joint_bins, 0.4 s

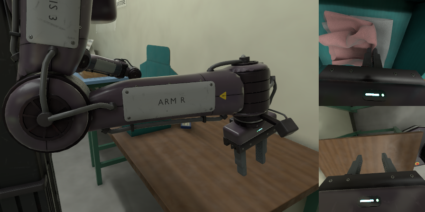R joints -15 6 6 110 -49 -77 -51, 401 -214 152, 24 4 -97, -96 -12 -24, 50. L joints -10 13 41 75 -48 -64 16, 312 496 38, 7 1 -100, -15 99 0, 3. Torso joints 944. Base. Camera 51 -548 446, 32 89 -33, 94 -34 0

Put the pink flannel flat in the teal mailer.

128 128 128 128 128 128 128 116 128 128 128 127 128 128 128 42 128 128 128 128
